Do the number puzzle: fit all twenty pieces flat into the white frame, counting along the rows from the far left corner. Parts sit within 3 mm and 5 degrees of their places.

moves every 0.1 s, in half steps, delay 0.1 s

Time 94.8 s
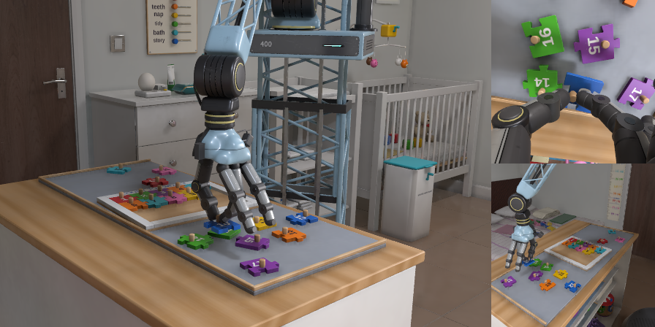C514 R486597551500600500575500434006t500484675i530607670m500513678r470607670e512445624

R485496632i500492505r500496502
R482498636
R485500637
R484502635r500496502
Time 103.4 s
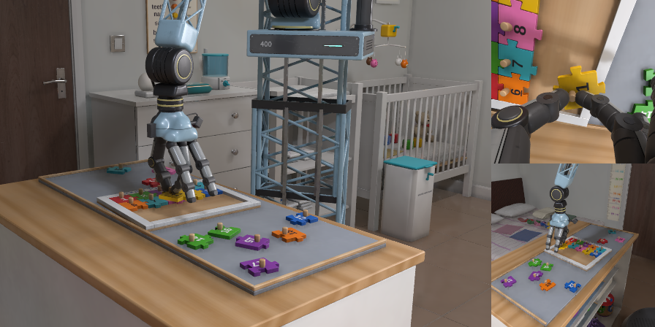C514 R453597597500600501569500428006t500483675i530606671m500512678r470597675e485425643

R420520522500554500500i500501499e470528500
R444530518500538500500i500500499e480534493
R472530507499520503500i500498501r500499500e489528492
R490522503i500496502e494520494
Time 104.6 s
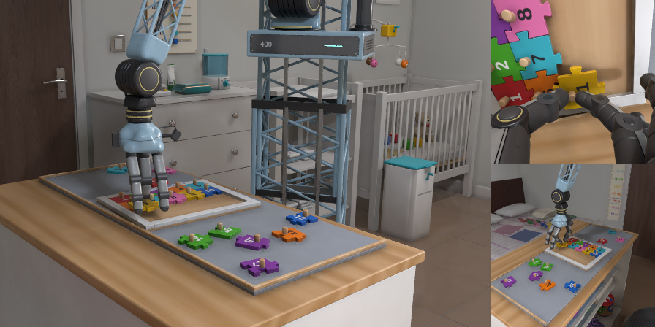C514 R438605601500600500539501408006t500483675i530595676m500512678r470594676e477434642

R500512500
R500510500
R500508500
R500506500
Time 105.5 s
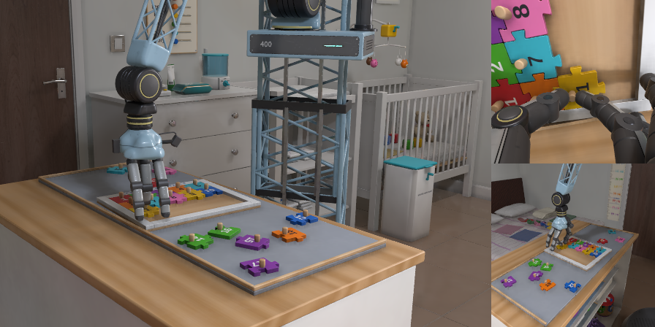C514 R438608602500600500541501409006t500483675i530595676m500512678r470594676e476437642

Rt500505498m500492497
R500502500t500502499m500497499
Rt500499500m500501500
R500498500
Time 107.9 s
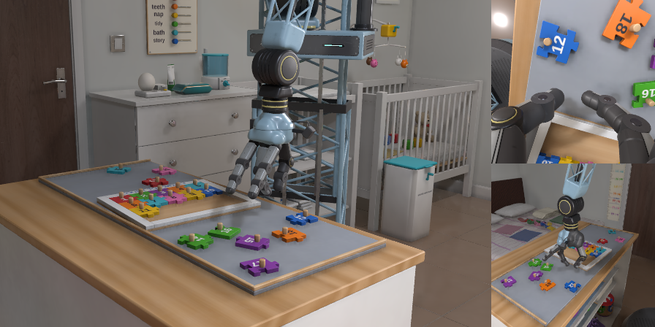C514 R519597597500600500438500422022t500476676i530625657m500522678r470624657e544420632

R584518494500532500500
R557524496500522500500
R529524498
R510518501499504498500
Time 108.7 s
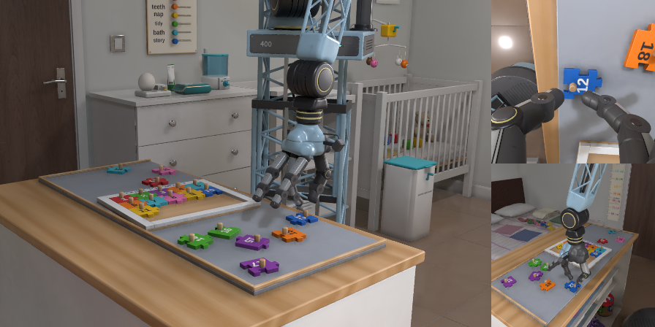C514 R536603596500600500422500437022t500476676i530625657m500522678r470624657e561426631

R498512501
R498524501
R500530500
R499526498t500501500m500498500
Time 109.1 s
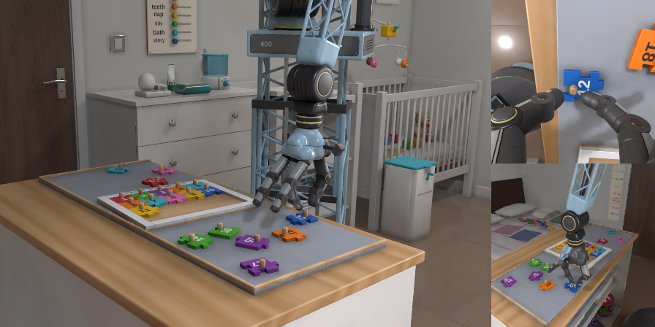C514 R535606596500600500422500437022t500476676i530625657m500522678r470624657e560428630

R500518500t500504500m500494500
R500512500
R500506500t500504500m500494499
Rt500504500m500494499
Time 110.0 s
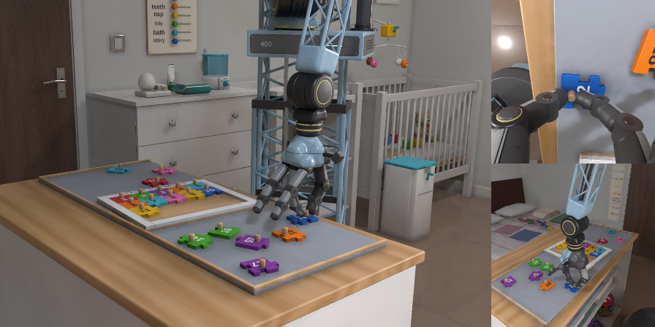C514 R535610596500600500422500437008t500481676i530625657m500513678r470624657e558431628

R498482501i500493506r500493506
R497466502500498500500i500492506m500490496r500492506
R481448504500490500500i500492506r500492506
R460442506500480500500i500492506r500492506
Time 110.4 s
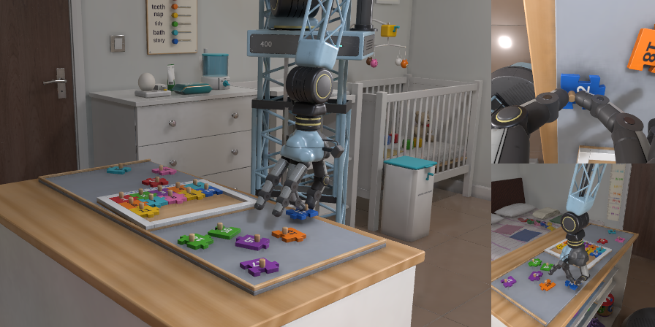C514 R535605596500600500423500436007t500482675i530615664m500512677r470616664e559428630

R428454511502466499500i500492505r500492505
R404474517502454499500i500492505r500492505
R391490518500446500500i500492505r500492505e394486502
R384496519500442500500i500492505r500492505
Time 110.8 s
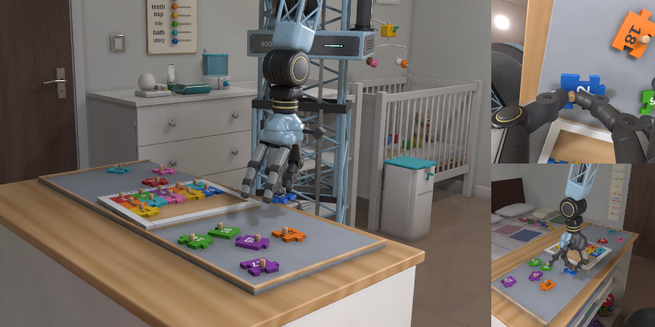C514 R519597598500600500443500418007t500482675i530606671m500512677r470606671e547420633

R384500522500440500500
R378500520500442500500
R377500521500440500500
R376498519500438500500
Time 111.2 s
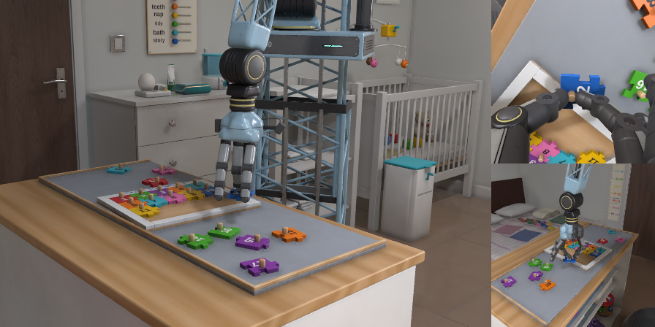C514 R494597603500600500484500401007t500482675i530599675m500512677r470599675e522419634

R375498522500438500500
R373500523500438500500
R377504521500440500500
R384510519500442500500e407520531
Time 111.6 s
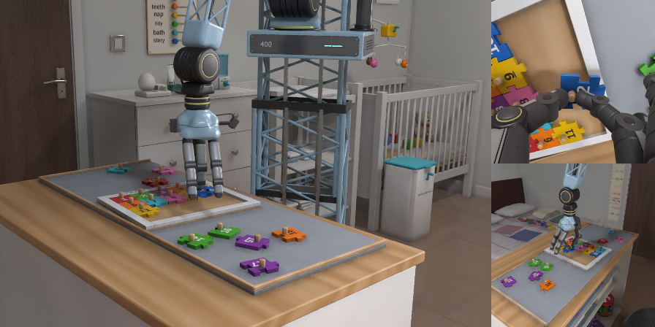C514 R468597607500600500530500404006t500482675i530599675m500512677r470599675e497420641

R409518517500452500500e426526523
R433526512499466503500e442530514
R462528505499482503500e462528505
R485524502498492501500e483522498
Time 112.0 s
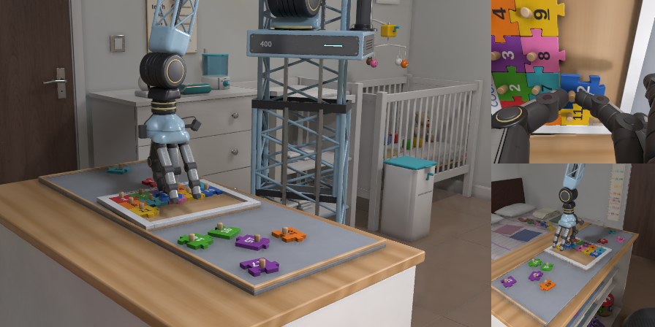C514 R450601610500600501558500418006t500482675i530599675m500512677r470599675e480425646

R497514499e495514496
R503506501
hold
hold
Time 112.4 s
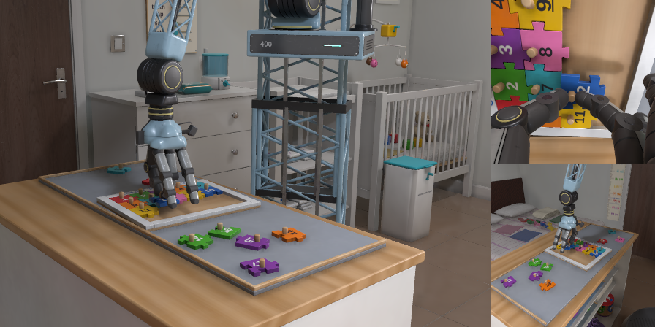C514 R449604610500600500559500419006t500482675i530599675m500512677r470599675e477428646

R499506498500498500500
R499512498
R500514500502498499500
R502510499
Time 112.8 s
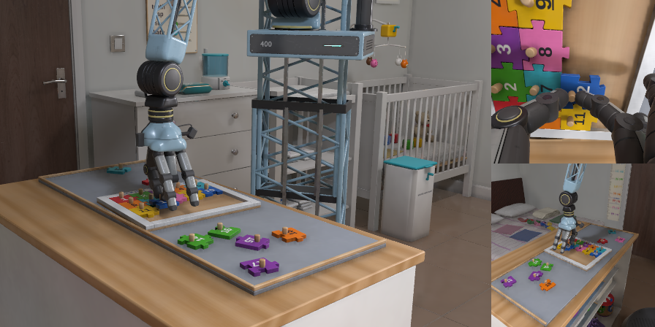C514 R449606610500600500560500420006t500482675i530599675m500512677r470599675e477429645

R502508499
R500508500
R498508501
R498506501
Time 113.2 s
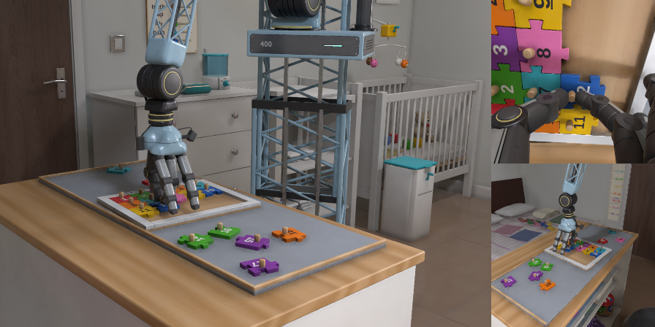C514 R449608610500600501560500420006t500482675i530599675m500512677r470599675e477431644

hold
hold
hold
R500500500t500503499m500495498
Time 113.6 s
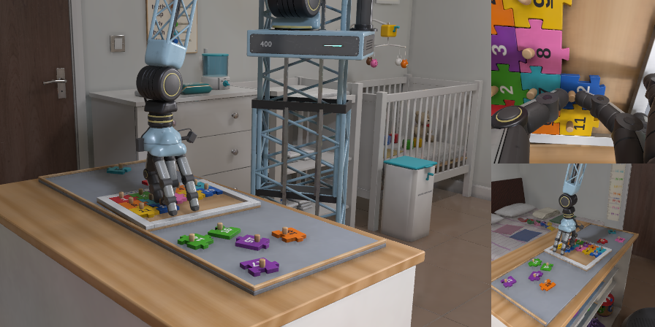C514 R449608610500600501560500420007t500482675i530599675m500512677r470599675e476432644

Rt500499500m500499500
Rm500501500
Rt500499500
R500498500t500499500m500501500
R500496500t500499500m500501500
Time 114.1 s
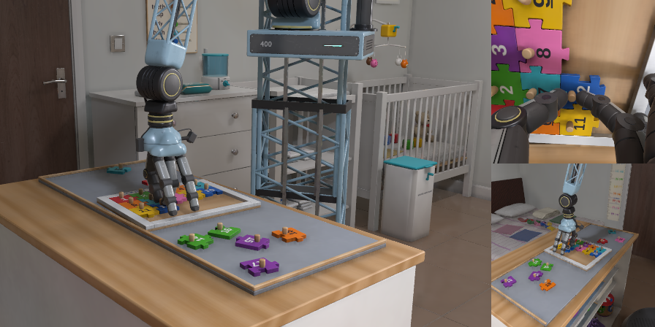C514 R449608610500600501560500420010t500480676i530599675m500514678r470599675e476432644

R501486502t500495500i500502499m500505500r500502499
R500474504500502500500i500513492m500507500r500513492
R499456510500514500500i500515491r500519488
R496448521500532500500t500499500i500514490r500518487
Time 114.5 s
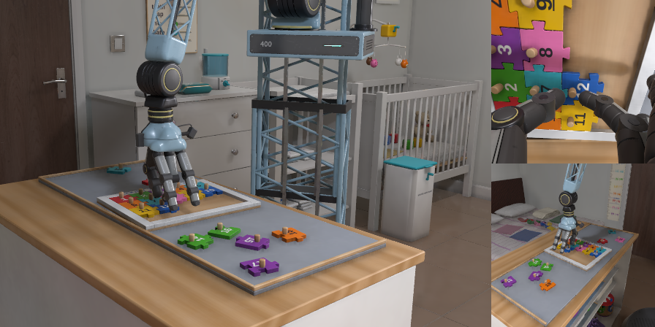C514 R449604610500600501559500419019t500477676i530606671m500519678r470606671e477429645

R493456536500554500500i500511491r500512491
R492476551500572500500i500505495m500501500r500508493
R490492560500586500500i500507494
R489498566502594499500r500502498
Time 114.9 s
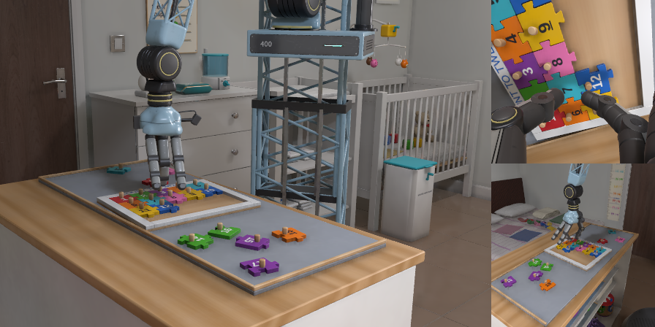C514 R447597619500600500520500402022t500476676i530614666m500521678r470622659e479421649

R487500567502596499500r500504496
R487500567500596500500
R487500567500596500500i500505496e499492507
R487500567500596500500r500505496e498494505
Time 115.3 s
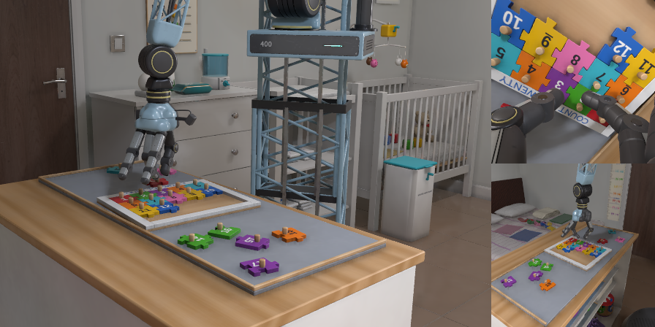C514 R445597633500600500451500413022t500476676i530615665m500521678r470621660e479418651

R489500566502596499500i500506495e493494508
R487500567502596499500r500503497e488494511
R487500567500596500500i500505496
R488500569500596500500i500505496
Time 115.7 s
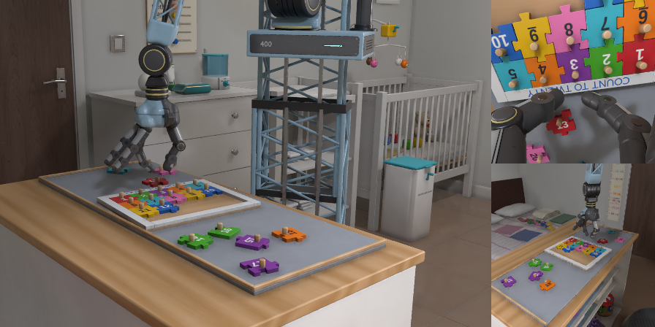C514 R442597647500600500406500467022t500476676i530619662m500521678r470625657e477417653

R490500568502594499500i500505496
R486502565502594499500i500503497
R489506561500590500500e482504512
R489510559500584500500e476508514
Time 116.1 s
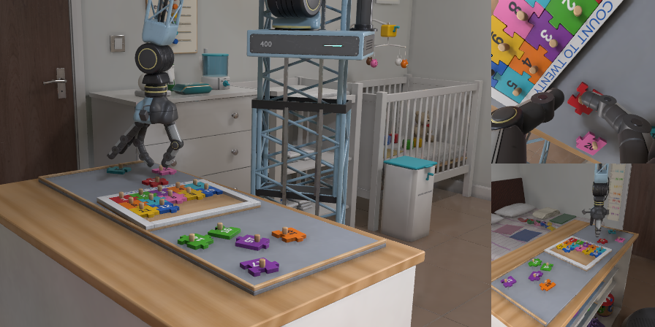C514 R439597661500600500407500536022t500476676i530624658m500521678r470625656e472416657

R492518548500564500500e471514514
R494524531501544502500e468518513
R497524515503524501500e474518510
R500518504e481512506
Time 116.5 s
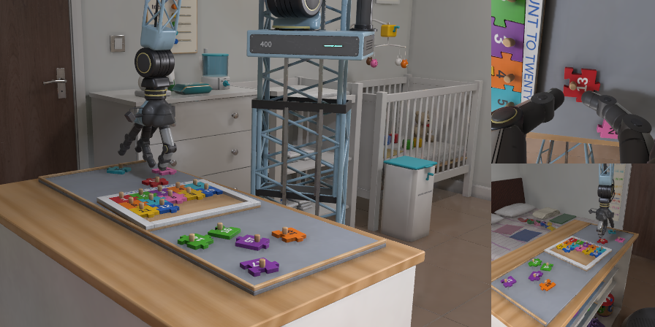C514 R438601670500600500430500572022t500476676i530625657m500521678r470625656e466419660

R500510500500500500500e490508503
Re499502498
R500498500
hold
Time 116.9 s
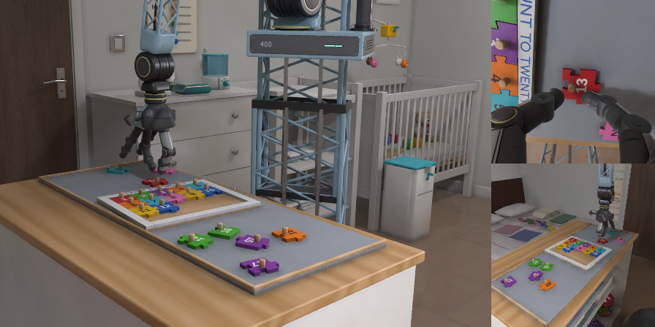C514 R438603670500600501431500573022t500476676i530625657m500521678r470625656e464421661

hold
hold
R500512500
R500524500
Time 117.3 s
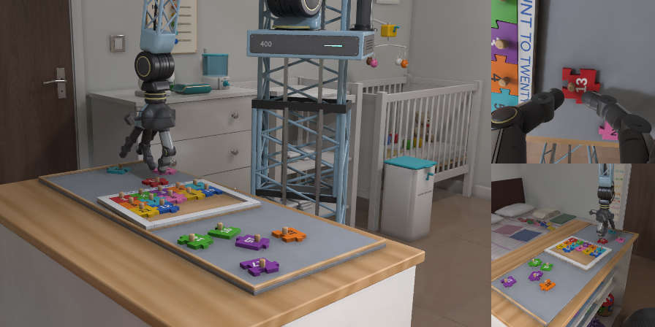C514 R438603670500600501431500572022t500476676i530625657m500521678r470625656e464420661

R498530501
R498526501t500501500m500499500
R502520499t500505500m500496500
R500512500
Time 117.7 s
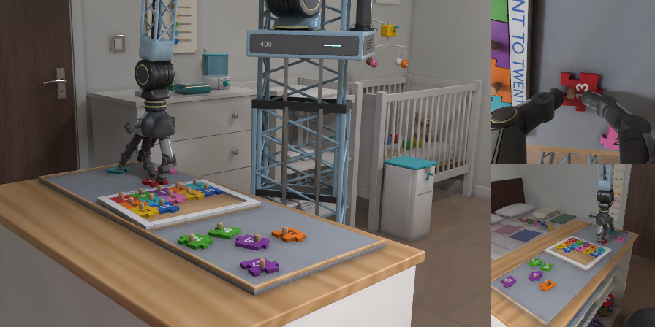C514 R438609670500600501431499572021t500476676i530625657m500521678r470625656e458425663

Rt500505500m500496500
Rt500505500m500496500
Rt500499500m500496500
Rt500498500m500496500
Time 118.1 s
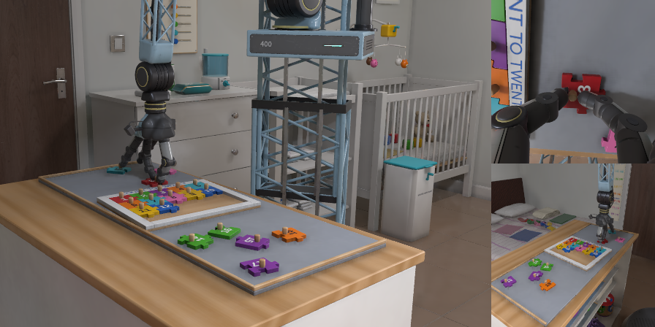C514 R438610670500600501431500572011t500482676i530625657m500516678r470625656e456426665

Rm500495500
Rm500495500
Rm500495500
Rt500503499i500499501m500497498r500499501
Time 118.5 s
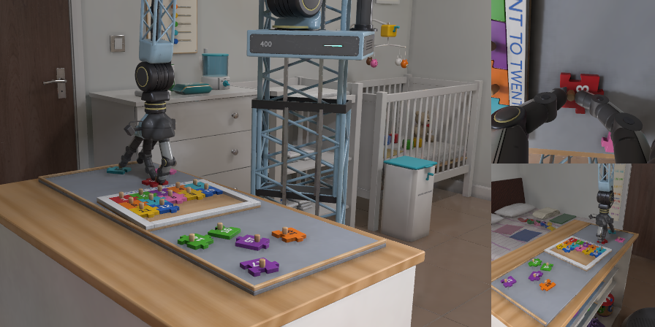C514 R438609670500600501431500572009t500479676i530625657m500512678r470625656e456426665

Rt500506498i500495504m500494497r500495505
Rt500509497i500493506m500491495r500493506
Ri500492506r500493506
Ri500492506m500490496r500492506
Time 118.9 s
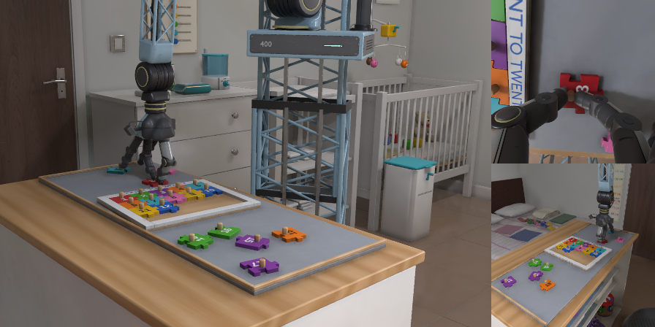C514 R438609670500600501431500572006t500481675i530619661m500511677r470620661e456426665

Ri500492506r500492506
Ri500492505r500492506
Ri500492505r500492505
R500498500i500492505r500492505
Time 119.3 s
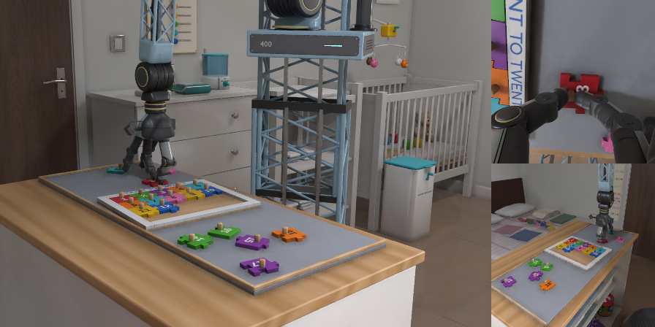C514 R438609670500600501431500572006t500481675i530609668m500511677r470611668e456426665

R502484499i500492505r500493504
R501466497500498500500i500492505r500493504
R504448491500486500500i500492504r500494503
R511444482500470500500
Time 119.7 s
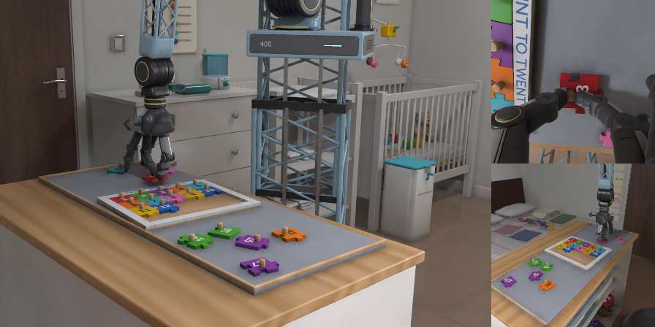C514 R438605669500600500430500571006t500481675i530600674m500511677r470602673e460423663

R516456468500446500500r500496502
R519474457500426500500
R524490448502414499500i500498501r500497501
R523498443502408499500
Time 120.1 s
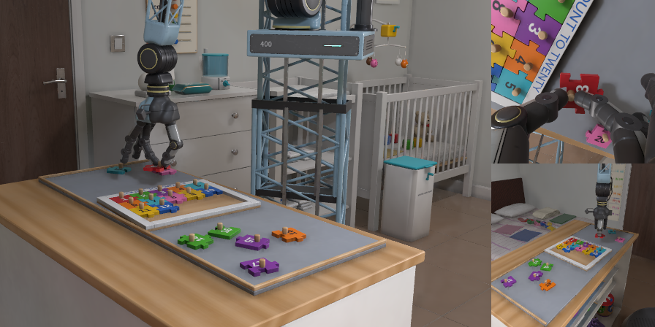C514 R441597662500600500406500535006t500481675i530596676m500511678r470597675e469415661

R525500442500404500500
R526500444500404500500r500499500
R525500442500404500500
R526500440499404498500
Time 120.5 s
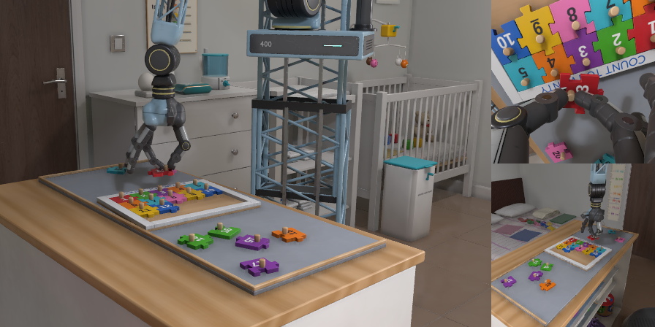C514 R446597650500600501406500466006t500481675i530595677m500511678r470595676e474415657

R525500442499406498500e521502484
R524498445500406500500
R525498442498404501500
R527500441498404501500
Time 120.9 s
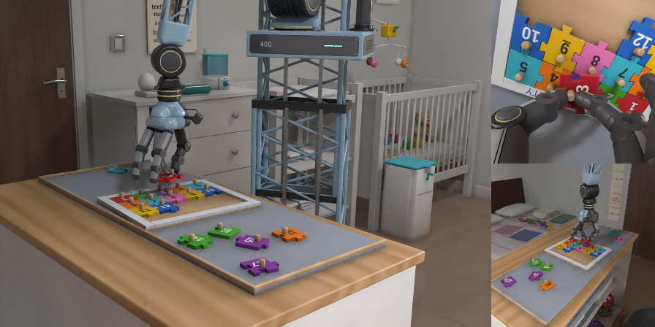C514 R452597638500600501450501413006t500481675i530594677m500511678r470595676e479416653

R523500443500406500500
R524500445500406500500
R524506445500410500500
R521512452500418500500
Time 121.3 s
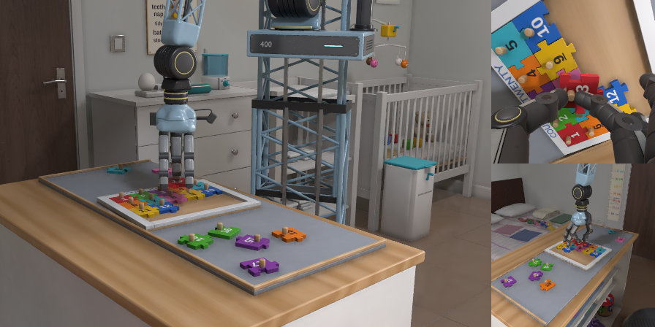C514 R457597626500600501518501402006t500481675i530594677m500511678r470595676e482417650

R517522461500436500500
R512528473499456498500
R506528485497476499500
R500522496
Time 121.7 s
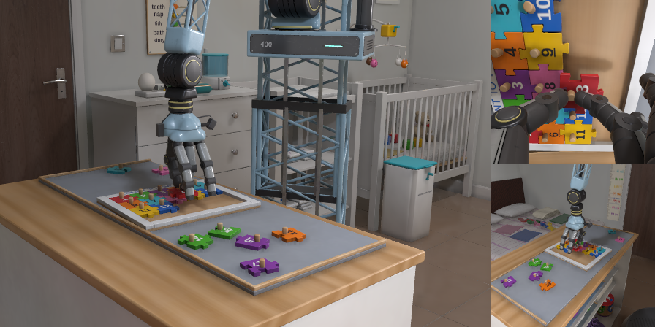C514 R460602618500600501558501418006t500481675i530594677m500511678r470595676e482421647

hold
R503504501500500500500
R501500502
hold
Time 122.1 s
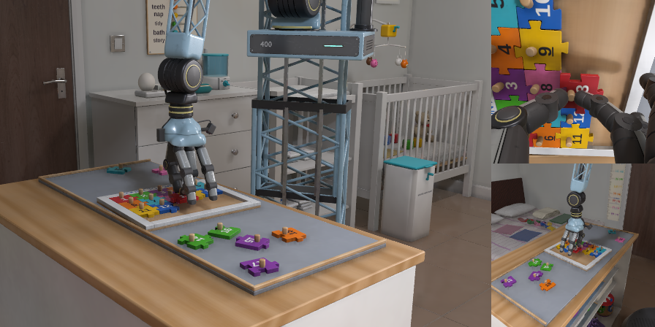C514 R460604618500600500559500419006t500481675i530594677m500511678r470595676e480424646

hold
hold
R501506497500498500500
R500512496
R501514497500498500500
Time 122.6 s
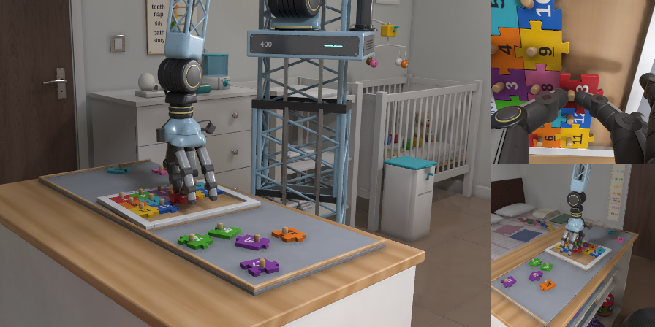C514 R460604618500600500560500420006t500481675i530594677m500511678r470595676e480424646

R500510500
R500508500
R500508500
R500508500
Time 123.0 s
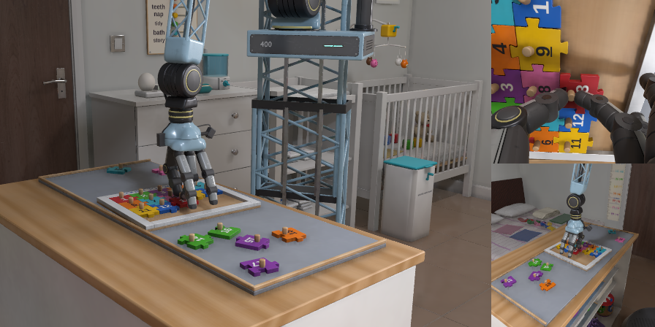C514 R460607618500600500560500420006t500481675i530594677m500511678r470595676e480426645

hold
hold
hold
R500502500t500503499m500495498
